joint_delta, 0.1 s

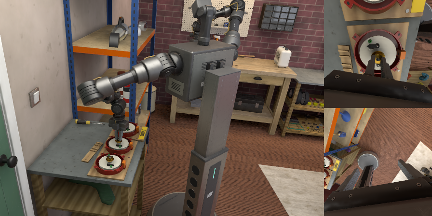R joints -29 137 39 127 -64 31 162, 411 -343 452, 0 0 -100, 0 -100 0, 110. L joints 39 72 -80 129 -66 -36 76, 253 403 78, 0 0 -100, -88 -47 0, 16. Torso joints 920. Base. Camera -910 1109 949, 67 -60 -44, -63 -77 7

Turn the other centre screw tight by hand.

L493498510499494500807500 B500500500
